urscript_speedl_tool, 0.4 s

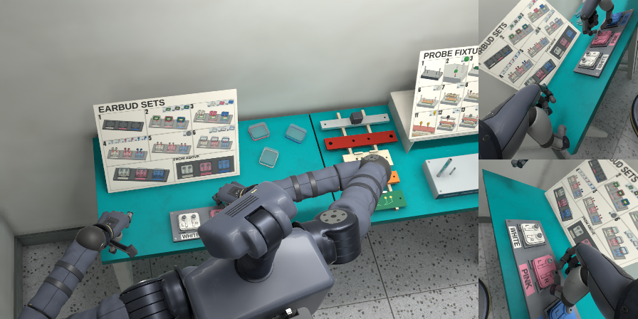R 83 1622 781, 0 100 -2, -77 2 63, 4, tips 18 32 107, 19 59 108, 7 44 69, -10 41 61, -21 40 55. L -218 1582 667, 0 100 0, -33 0 -94, 32, tips 16 -14 108, 16 -79 109, 6 -43 74, -10 -40 66, -21 -39 60. Base. Camera 1659, 6 86 51, 100 -7 0

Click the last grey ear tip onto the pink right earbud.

speedl(in_tool([0.003, -0.039, -0.005, -0.03, -0.04, 0.00]), a=5) # right
rq_move(238) # right
set_thumb([0.000, -0.002, -0.003]) # right
set_index([-0.001, 0.003, 0.000]) # right
set_middle([0.000, 0.000, 0.008]) # right
set_ring([-0.001, 0.000, 0.007]) # right
set_little([-0.002, 0.002, 0.003]) # right
speedl(in_tool([0.000, 0.000, 0.000, 0.00, 0.00, 0.00]), a=5) # left
rq_move(171) # left
set_thumb([0.000, 0.000, 0.000]) # left
set_index([0.000, 0.000, 0.000]) # left
set_middle([0.000, 0.000, 0.000]) # left
set_ring([0.000, 0.000, 0.000]) # left
set_little([0.000, 0.000, 0.000]) # left
set_base([0.000, 0.000, 0.000])
